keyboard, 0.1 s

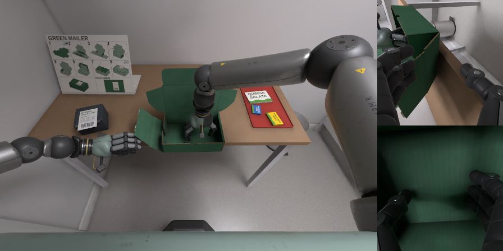R 50 588 409, -2 100 2, -100 -2 -4, 81, tips 0 -50 145, 23 48 147, 0 48 147, -23 48 147. L -217 551 317, 85 46 26, -48 88 -1, 64, tips 0 39 145, 23 -44 146, 0 -44 147, -23 -43 147. Base. Head 0 52. Camera 1408, 0 79 61, 100 0 0

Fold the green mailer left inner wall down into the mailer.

R> z2 L> d3 r6 j1 x19 thumb 0 -4 -1 index 0 4 0 middle 0 4 0 ring 0 4 0
